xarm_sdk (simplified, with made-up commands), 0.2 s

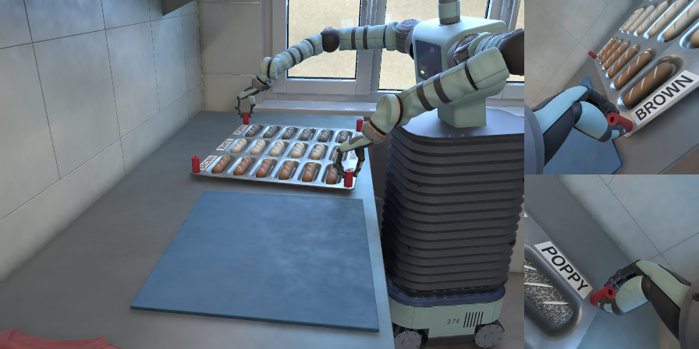R 703 -274 815, 0 0 -100, 97 -26 0, 18, tips 13 23 105, 18 55 106, 4 52 106. L 468 346 814, 0 -1 -100, -97 26 0, 18, tips 13 -21 105, 18 -52 106, 3 -51 106. Base. Camera 789 1417 1270, -8 -92 -39, -100 9 -1
right.set_servo_cartesian([703.4, -274.2, 815.0, 179.7, 0.0, 75.1])
right.set_gripper_position(194)
right.move_thumb(13.3, 22.9, 104.7)
right.move_index(18.1, 55.3, 106.0)
right.move_middle(3.6, 52.5, 106.3)
left.set_servo_cartesian([468.0, 345.7, 814.2, -179.7, -0.5, -104.9])
left.set_gripper_position(188)
left.move_thumb(12.6, -21.5, 104.7)
left.move_index(17.7, -52.5, 105.9)
left.move_middle(3.5, -51.3, 106.0)
base.move(0.0, 0.0, 0.0)

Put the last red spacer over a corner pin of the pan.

right.set_servo_cartesian([703.7, -273.6, 815.5, 179.7, 0.0, 75.1])
right.set_gripper_position(218)
right.move_thumb(13.3, 22.2, 104.5)
right.move_index(18.1, 56.8, 105.8)
right.move_middle(3.6, 53.3, 106.2)
left.set_servo_cartesian([468.1, 345.4, 814.2, -179.8, -0.5, -104.9])
left.set_gripper_position(219)
left.move_thumb(12.6, -19.9, 104.7)
left.move_index(17.7, -55.0, 105.8)
left.move_middle(3.5, -53.4, 105.9)
